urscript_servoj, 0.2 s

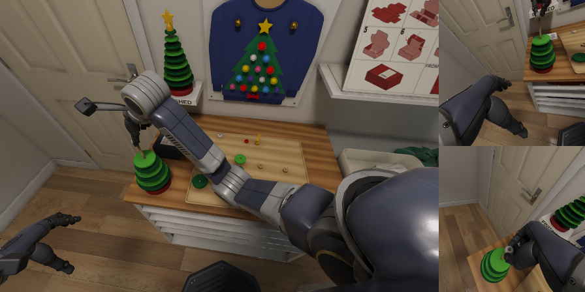R joints -18 53 -18 90 9 -101 39, 528 72 265, -3 27 -96, 100 9 -1, 8, tips 15 30 124, 15 61 126, 7 45 64, -10 41 58, -22 41 52. L joints -63 -45 89 134 61 -81 14, 332 273 167, 0 -26 -97, -100 0 0, 96, tips 15 12 123, 21 -106 124, 4 -106 125, -13 -107 122, -28 -104 102. Torso joints 619. Base. Head -22 50. Camera 104 -26 656, 59 -24 -77, -37 -93 0
servoj([-0.3116, 0.9200, -0.3084, 1.5675, 0.1528, -1.7624, 0.6773]) # right
rq_move(234) # right
set_thumb([0.015, 0.030, 0.124]) # right
set_index([0.015, 0.061, 0.126]) # right
set_middle([0.007, 0.045, 0.064]) # right
set_ring([-0.010, 0.041, 0.058]) # right
set_little([-0.022, 0.041, 0.052]) # right
servoj([-1.0962, -0.7771, 1.5603, 2.3446, 1.0658, -1.4088, 0.2400]) # left
rq_move(0) # left
set_thumb([0.015, 0.012, 0.123]) # left
set_index([0.021, -0.106, 0.124]) # left
set_middle([0.004, -0.106, 0.125]) # left
set_ring([-0.013, -0.107, 0.122]) # left
set_little([-0.028, -0.104, 0.102]) # left
set_torso([0.619])
set_base([0.000, 0.000, 0.0000])
set_head([-0.3838, 0.8723])

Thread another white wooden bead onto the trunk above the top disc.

servoj([-0.3108, 0.9025, -0.3112, 1.5720, 0.1485, -1.7477, 0.6788]) # right
rq_move(255) # right
set_thumb([0.015, 0.037, 0.122]) # right
set_index([0.016, 0.055, 0.123]) # right
set_ring([-0.010, 0.042, 0.058]) # right
set_little([-0.021, 0.041, 0.052]) # right
